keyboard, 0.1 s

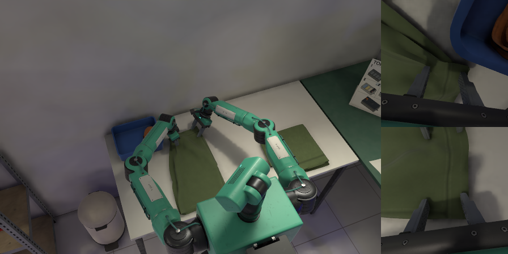R 18 1619 1169, -39 88 -27, -55 2 84, 55. L -106 1623 1109, 14 99 9, -53 0 85, 50. Base. Camera 1650, -1 80 60, 100 1 0

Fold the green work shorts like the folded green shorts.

R> f1
